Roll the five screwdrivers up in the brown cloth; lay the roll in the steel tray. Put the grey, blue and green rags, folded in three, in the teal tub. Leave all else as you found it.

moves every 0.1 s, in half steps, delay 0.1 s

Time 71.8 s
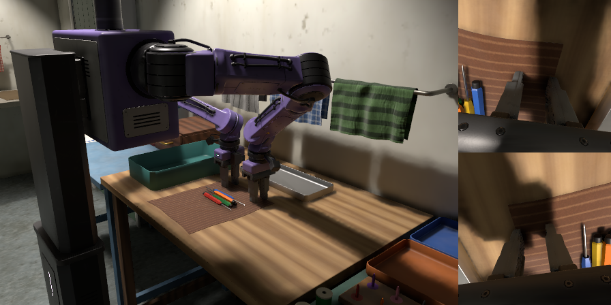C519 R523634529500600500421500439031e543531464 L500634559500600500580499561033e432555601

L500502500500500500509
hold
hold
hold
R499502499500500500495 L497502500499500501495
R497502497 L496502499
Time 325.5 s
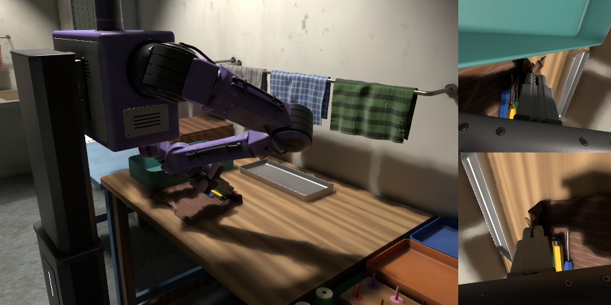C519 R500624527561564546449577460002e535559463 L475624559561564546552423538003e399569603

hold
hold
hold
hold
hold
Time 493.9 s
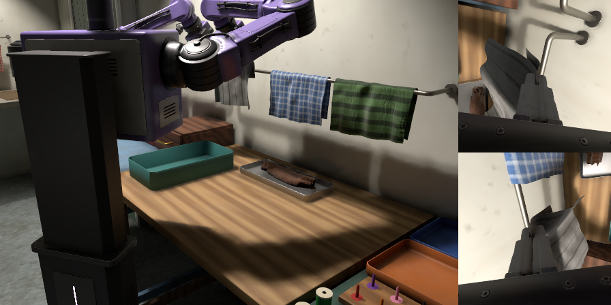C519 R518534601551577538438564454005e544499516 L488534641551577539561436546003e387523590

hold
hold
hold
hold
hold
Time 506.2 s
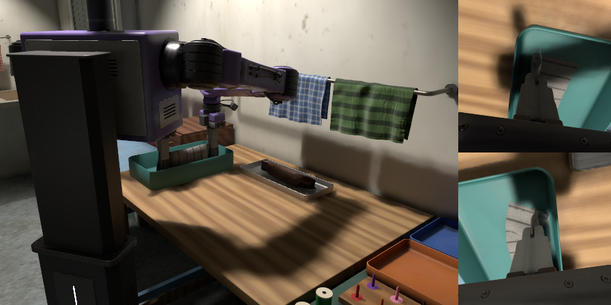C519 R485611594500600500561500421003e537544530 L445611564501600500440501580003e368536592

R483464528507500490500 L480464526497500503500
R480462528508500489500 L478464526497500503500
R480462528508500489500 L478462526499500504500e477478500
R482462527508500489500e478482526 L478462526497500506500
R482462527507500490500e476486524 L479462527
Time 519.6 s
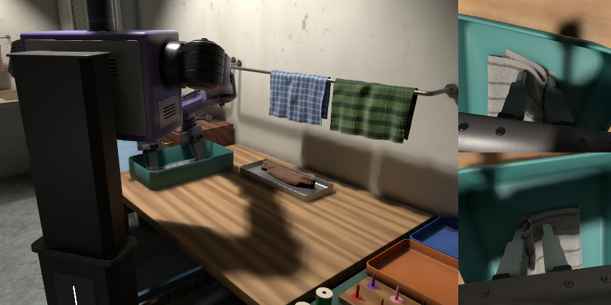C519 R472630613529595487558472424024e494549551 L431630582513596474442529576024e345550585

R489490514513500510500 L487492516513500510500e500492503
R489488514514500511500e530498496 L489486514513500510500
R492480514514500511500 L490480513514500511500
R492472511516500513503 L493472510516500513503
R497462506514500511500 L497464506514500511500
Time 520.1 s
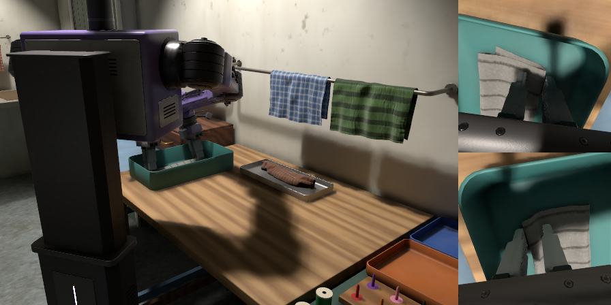C519 R470628616522597496560483422025e499548550 L429628584506598483440517578024e345548586

R501454499513500510503 L501456501513500510505
R508444494511500508500e561474487 L507446493511500508500e516472513
R514434489511500508504e564472484 L513436490511500508504e521468515
R518428484509500508500e566468481 L518428484510500510500e526464514
R523424483507500507504e561466478 L521426484509500508503
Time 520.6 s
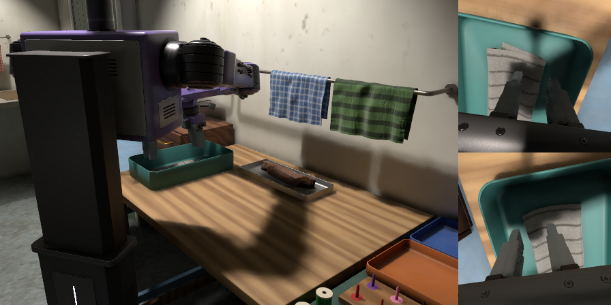C519 R472614615515599507561497421034e515541547 L430614584499600494439504579034e350539590

R524426481506502506500 L523426483506502506500
R525428483503502503503 L524426484503502503503
R527428481500504500500 L524426484501504501500
R531428480499504499503e534462483 L528426486500504500504e527460510
R535426479499504499500e538464479 L531426486500504500500e528462503
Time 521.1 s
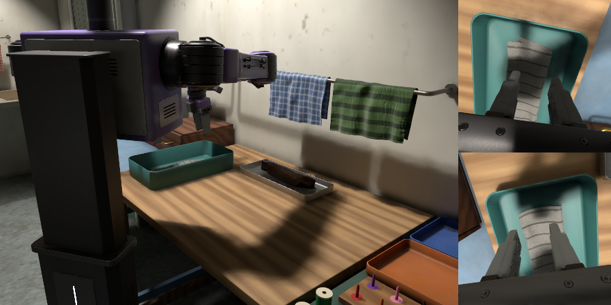C519 R477599611512599510560501420044e524534544 L435599580496600497441500581044e355531592

R535430479 L531430486500504500500
R525452486499502501500 L523450489
hold
hold
R499500501
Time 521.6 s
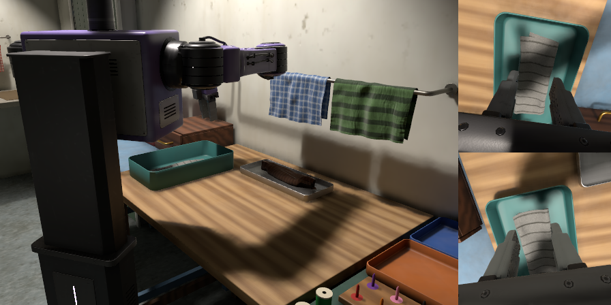C519 R482588608512599509558501419044e530528540 L440588578496600497442500582044e360523593

hold
R503494497500502500506 L501494501500502500506
R518468487506512506500 L509468508507512501500
R535436476513524513507 L514436517516524504506e520462500
R546416467516532518500 L521416524521534504500e531450497
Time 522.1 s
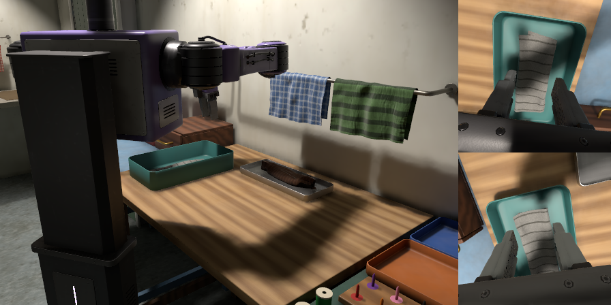C519 R485583606510599512553505415056e534525536 L441583580495600501448497585056e361520593

R549412464517534520506 L526412525523536505506e530448496
R548416463517534520500 L527418527523536505500e531450494
R546418467517534520506 L527422530523536505506e530454493
R545426469517534520500 L528428528523536505500e530462493
R544432470516534518504 L531430528524536504505e530470493
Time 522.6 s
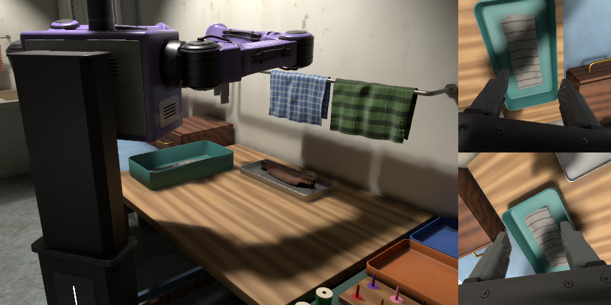C519 R494566599500597523529522407068e545520523 L446566585494598518472481594068e367511592

R544438470517534514500 L534436528525536503500
R542442471520534508504 L538440529525536500504
R541446473521534501500 L540446531524536498500
R538448473523534497504e518494445 L540448531524536496504e517504500
R538450473523536497500 L540450534524534496500e516512501
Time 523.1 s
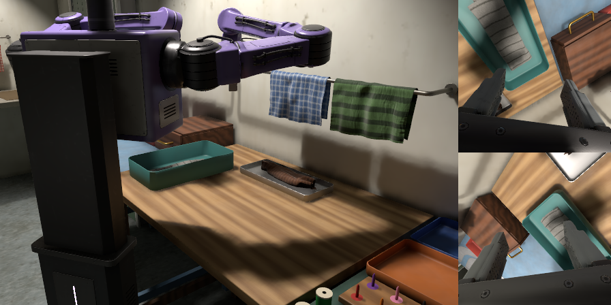C519 R504552593501592538502538408080e553516507 L455552591501593537499463593081e372506591

R539452474524536496504 L544452535524534496504
R539454474523536494500 L548456536524536496500
R538458476523536494504 L551458536524536496503
R535462476521536496500 L551462536524536496500e514532506
R534466477521534496504 L553464538524536493504e514536506
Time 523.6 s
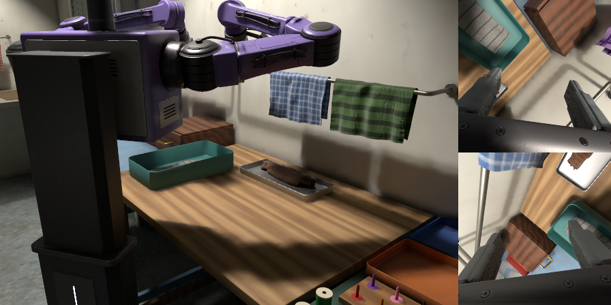C519 R513542587517584552479555419088e555515496 L465542599517584551522447582088e375509591

R534470477523534494500 L555470538524536493500e517544506
R532474479521534496500 L553474538523534494500e516542504
R523482486516524498500 L538482527517522497500
hold
R501498499501502499500
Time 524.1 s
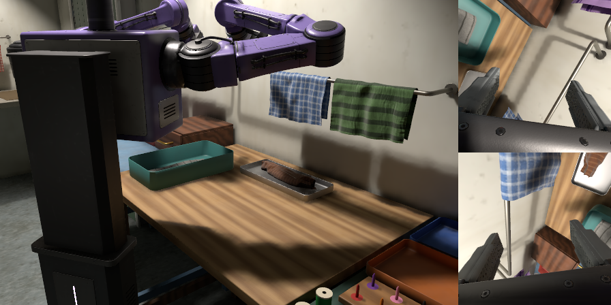C519 R519536582532575558463567435092e556514490 L476536607532575558537434565092e379517592

hold
hold
B500500499
B500500491
L500500500500502500500 B500500476
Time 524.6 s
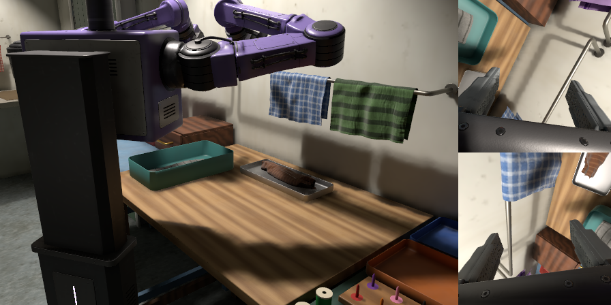C519 R520536582533574558463567435092e556514490 L477536607533575558537433565092e379518592

R503500497 L501500499 B500500459
L504500496 B500500445
B500500436
R503500497 L504500496 B500500431
R500500497 B500500431
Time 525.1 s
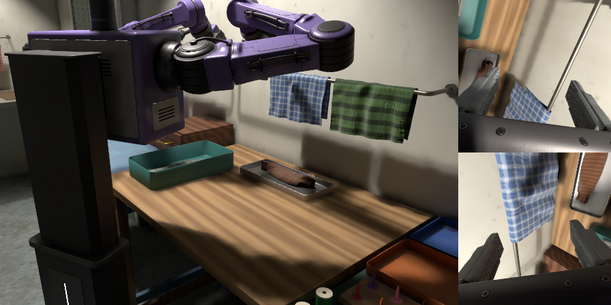C519 R536536562543574551452567443092e555514468 L498536594543575551549433556092e397518597

R499500499 B500500435
B500500444
B500500457
R497500503 L497500503 B500500474
R497500506 B500500490
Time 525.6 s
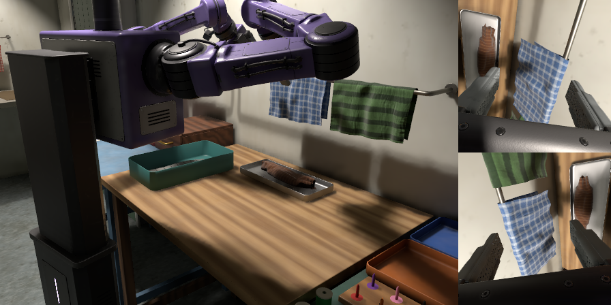C519 R549536536553574542442567454092e548515438 L519536576552575541559433545092e422518599

L496500507
hold
hold
hold
R506502500 L506502500
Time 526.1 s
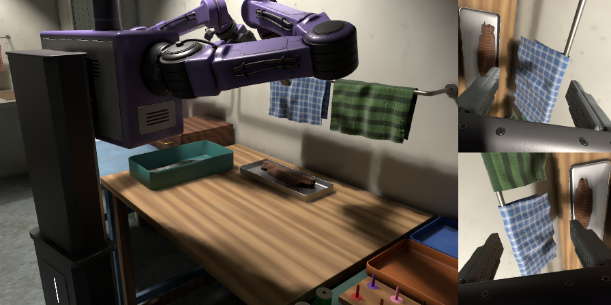C519 R549536536553574541441567454092e547514437 L519536576553575540560433545092e424518600

R523510517501500499500 L523510514501500499500
R543522534503500497500 L543522531503500497500
R558530543503500497500 L555530541503500494500e523530489
R561532543504500496500 L560532542503500494500e518534490
R555532538504500496500 L554530539503500494500e520530489
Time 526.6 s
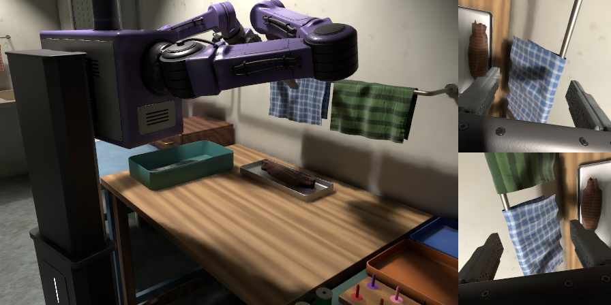C519 R557540542554573542442568455092e548516439 L527540581554573541558432544092e426520599

R548532534504500496500 L545530534504500496500e515524490
R540530531 L538528529
R536530529503500497500 L536528527503500497500
R533530527 L534530525
R533530524 L531530525
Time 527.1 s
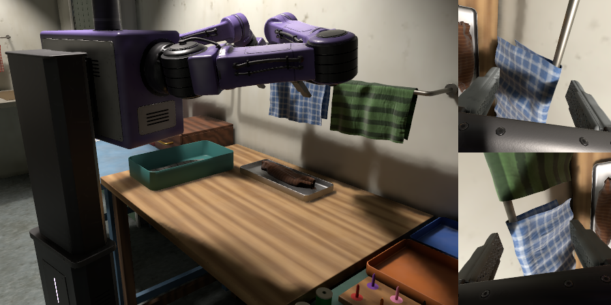C519 R568548550556571543444571457092e550518443 L537547589556571543557429543092e431526595

R530528524 L528530522e508518491
R527530521 L526528520e514516489
R523530520 L523528517e510518490
R520528517 L518526515
R516530513 L516530513
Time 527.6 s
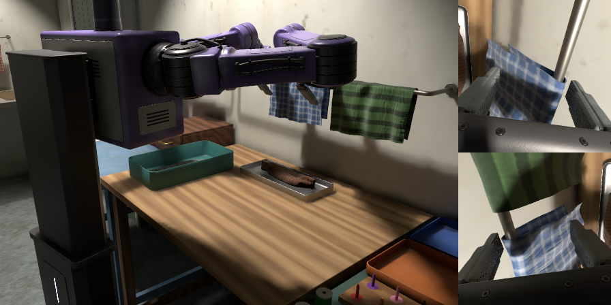C519 R574554554556571543444571457092e550520446 L543553593556571543556429543092e433528593

R513526510 L513526510
R507518504 L506518506
L501508501
R500502500
R499500499500500500497 L500500500499500499497
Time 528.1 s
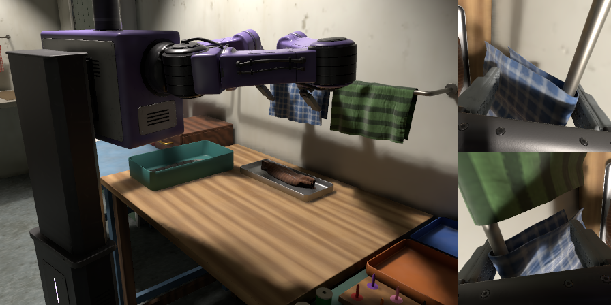C519 R576558556556571543444571457092e551521448 L545557595556571543556429543092e434530592

L500500500500500500496
R500500500500500500497 L500500500500500500500
L500500500500500500497
R500498500499500499497
L499498501500500500497
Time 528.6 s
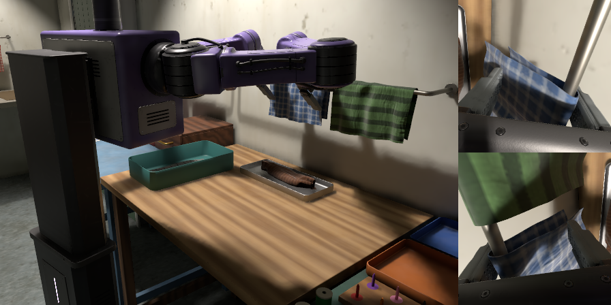C519 R576558556556571543444571457083e551521448 L545558595556571543556429543085e434530592

R499500501500500500497
R499500501 L500500500500500500497
R500500500500500500497 L499500499
L499500499500500500497
R499500499500500500497
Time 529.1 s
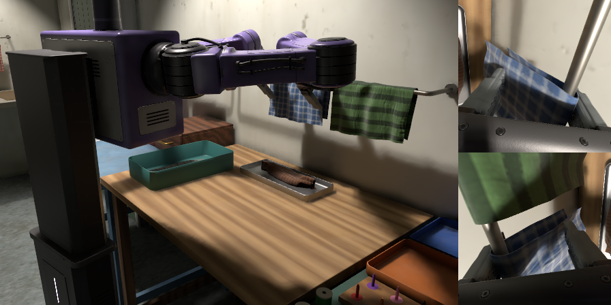C519 R576558556556571543444571457077e551521448 L545557595556571543556429543076e434530592

L500500500500500500497
R499500499500500500497
R499500499 L499502499500500500497
R496502499500500500497
L497502497
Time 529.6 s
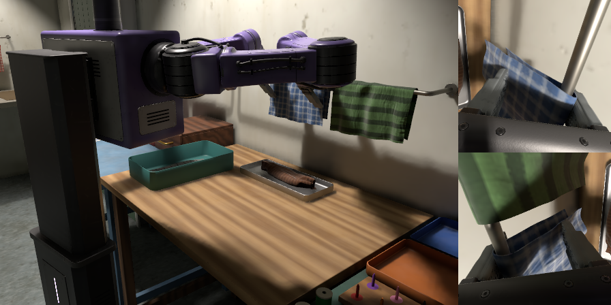C519 R576558556556571543444571457070e551521448 L545557595556571543556429543071e434530592

R496504499
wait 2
R493498496 L494498494
R489494492 L491494492
R484490490 L487490490
R483486489e499502493 L486488489
R482486487e499502493 L486486489
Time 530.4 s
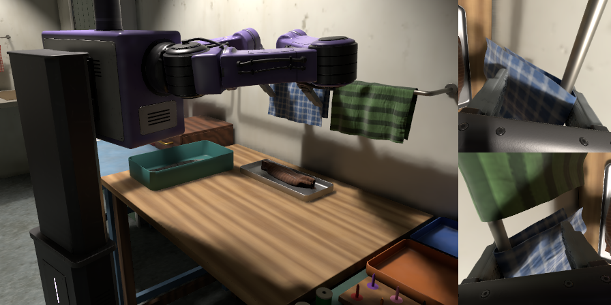C519 R575556555556571543444571457070e551521447 L544556594556571543556430543071e433529593

R482486487e499502493 L487486487
R483486489e499498493 L487488487
R484488487e499498493 L487488487500500500497
R484488487 L487488487
R484488487500500500497 L486490489
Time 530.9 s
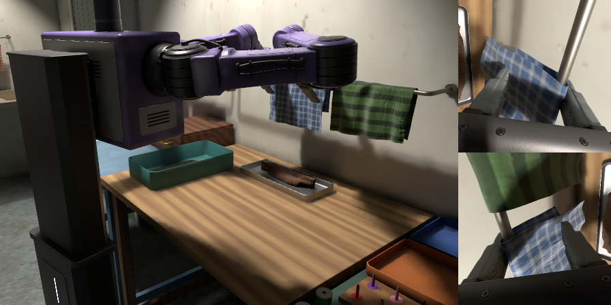C519 R573554553556571543444571457070e550521446 L542553593556571543556429543068e432529594

R490492493500500500496 L491494494500500500497
hold
L496500496
hold
hold
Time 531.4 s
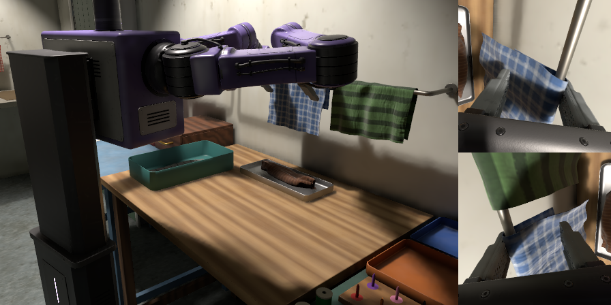C519 R572552552556570543444571457067e550520445 L541552592556571543556429543066e432528594

hold
hold
hold
hold
hold
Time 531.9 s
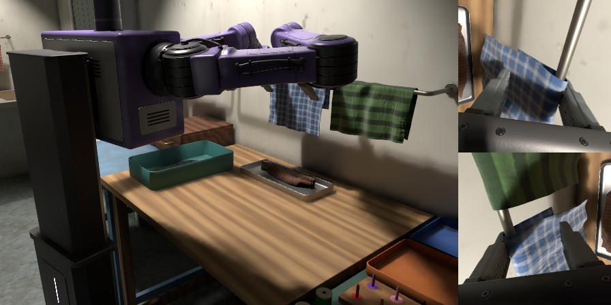C519 R572552552556570543444571457067e550520445 L541552592556571543556429543066e432528594

hold
hold
hold
hold
hold
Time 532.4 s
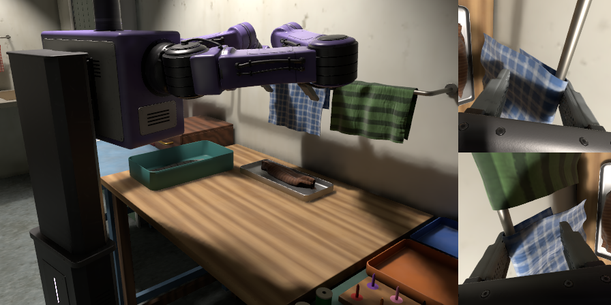C519 R572552552556570543444571457067e550520445 L541552592556571543556429543066e432528594

hold
hold
hold
hold
hold
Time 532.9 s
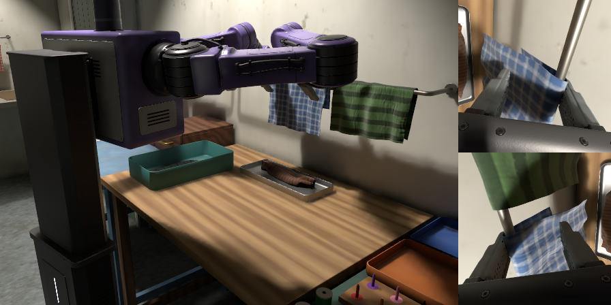C519 R572552552556570543444571457067e550520445 L541552592556571543556429543066e432528594

hold
hold
hold
hold
hold
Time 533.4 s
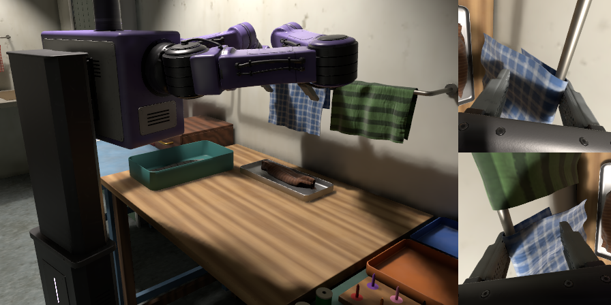C519 R572552552556570543444571457067e550520445 L541552592556571543556429543066e432528594

hold
hold
hold
hold
hold
hold
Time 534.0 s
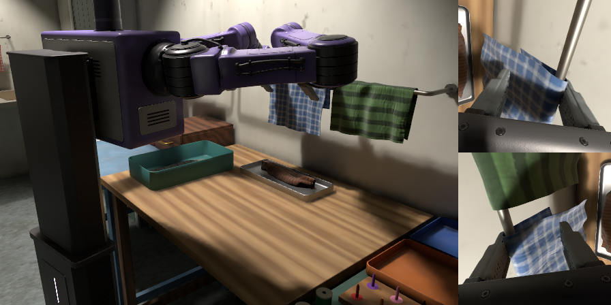C519 R572552552556570543444571457067e550520445 L541552592556571543556429543066e432528594

hold
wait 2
R497496500499500501503 L499498499500500500504
R500494503499500501497 L501494501500500500497e503502497
R504490504 L504488504500500500497e504502496
R506490506500500500497 L507490504500500500497
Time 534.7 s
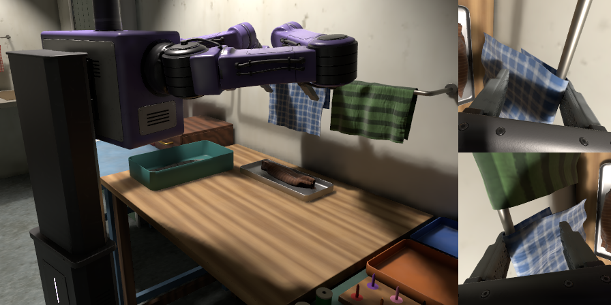C519 R572552552556571543444571457064e550520446 L541552592556570543556429543063e432528594

R510488507 L510490507
R510488507500500500497 L510490507500500500497
R509490508 L510490507
R507490507501500499497 L509488506500500500497
R507488507 L509488508
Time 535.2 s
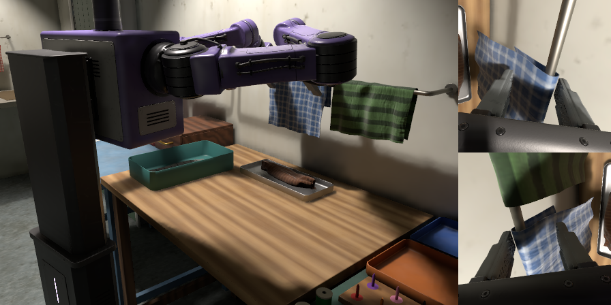C519 R574549554556571543444570457058e550519447 L543550593556571543556429543058e433527593

R509488506500500500497 L507488507500500500497
hold
R503498503500500500497 L503496500500500500497
L500500500
R500500500500500500497 L500500500500500500497
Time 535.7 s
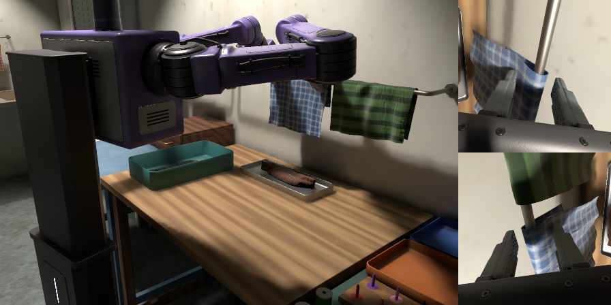C519 R575548555556571543444571457049e551518448 L545548595556571543556429543049e435525592

hold
R500500500500500500497 L500500500500500500497
hold
R500500500500500500497 L500500500500500500497
hold
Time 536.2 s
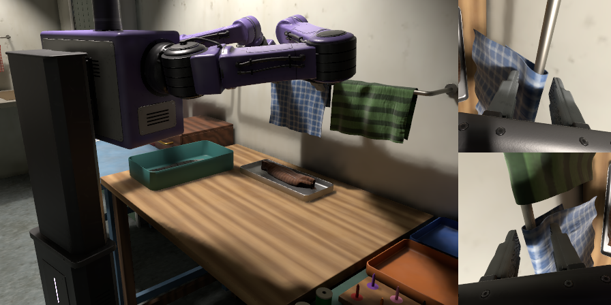C519 R575548555556571543444571457043e551518448 L545548595556571543556429543043e435525592

R500498500500500500497 L500500500500500500497
hold
R499500501500500500497 L500500500500500500497
hold
R499500499500500500497 L499500501500500500497
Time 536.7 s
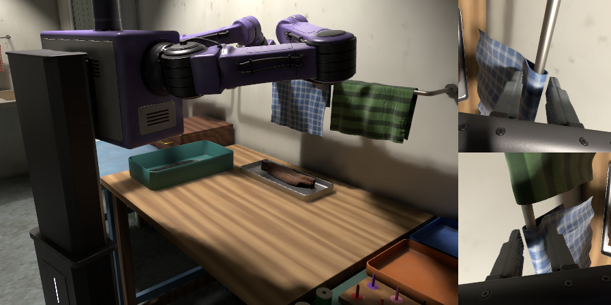C519 R575547555556571543444571457034e551518448 L545548595556571543557429543034e435525592

hold
R499500499500500500497 L497500500500500500497
R500500500 L499500499
R500500500500500500497 L500500500500500500497
hold
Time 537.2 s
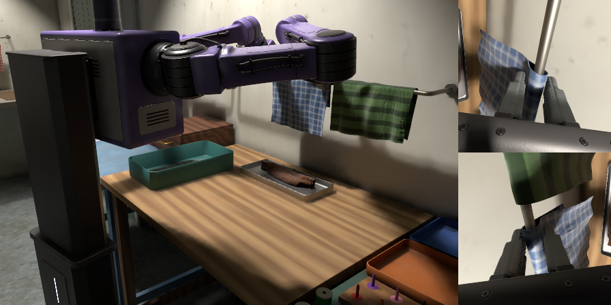C519 R575548555556571543444571457028e551518448 L545548595556571543557430543028e435525592

R500500500500500500497 L500498500500500500497
hold
R500500500500500500497 L499500499501500499497
L500500500
R499500501500500500497 L500500500500500500497
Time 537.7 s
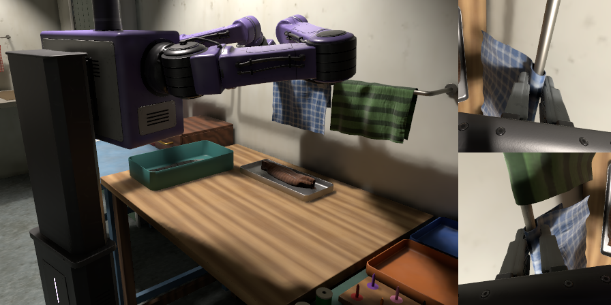C519 R575548555556571543444571457019e550518448 L545547595556571543556429543019e435525592

L500500500
R500500500500500500497 L500500500500500500497
hold
hold
hold
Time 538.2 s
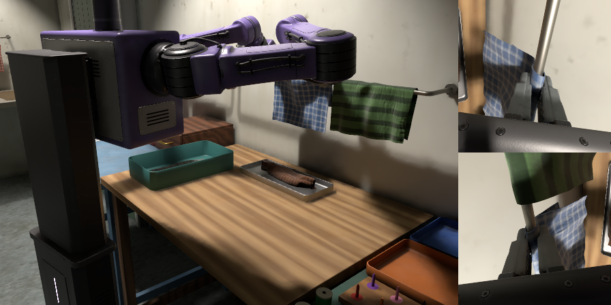C519 R575547555556571543444571457015e551518448 L545547595556570543556429543015e435525592

hold
hold
R497498497 L497498497
R494496497 L496496496
R493494496 L494494494e497504503
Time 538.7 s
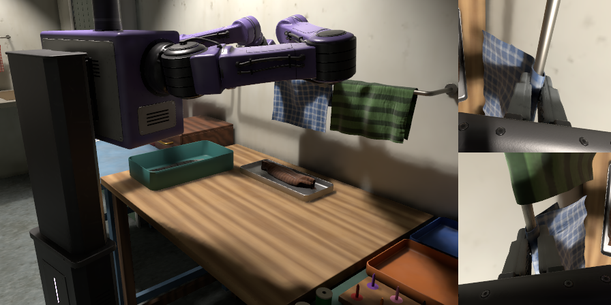C519 R575547555556571543444571457015e550518448 L545547595556570543556429543015e434525592

R490490493 L490490493e497504503
R489488492 L490488493500500500497
R489488492500500500497 L490488493
R490490493 L490490493
R490488493 L490488493
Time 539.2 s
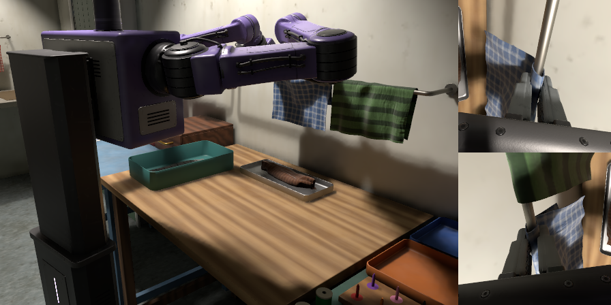C519 R574546554556571543444571457015e550518447 L544546594556571543556429543015e434525592

R489486492 L489488492
R487486490 L487486490
R487486490 L487486490
R486486492 L489488492
R487488493 L490490493
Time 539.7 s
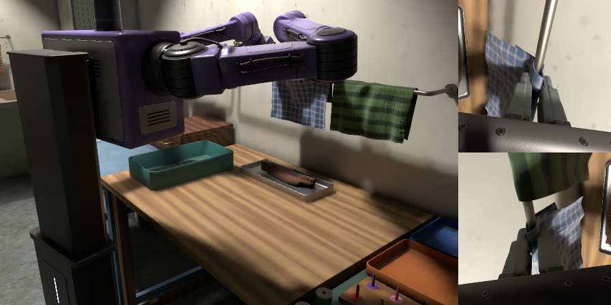C519 R573545553556571543444570457015e550517447 L543544593556571543556429543014e433524593

R493492496500500500497 L493492496500500500497
R499496499
R500498500500500500497 L500498500500500500497
hold
R499498499500500500497
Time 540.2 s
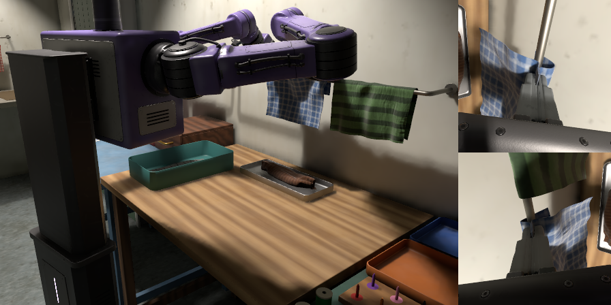C519 R571543552556571543444571457003e550517446 L541543592556570543556429543003e433524594

R500500500
hold
R500500500500500500507
hold
hold
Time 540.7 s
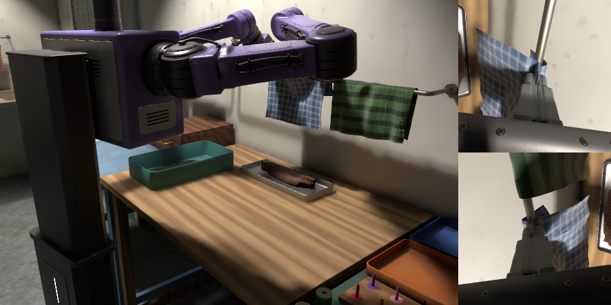C519 R571543552556571543444570457003e550517446 L541543592556570543556429543003e433524594

hold
hold
hold
hold
hold
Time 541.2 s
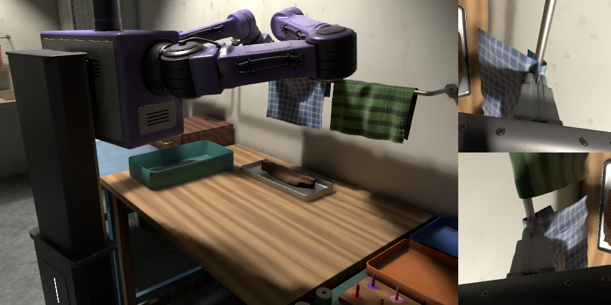C519 R571543552556571543444571457003e550517446 L541543592556570543556429543003e433524594

hold
hold
hold
hold
hold
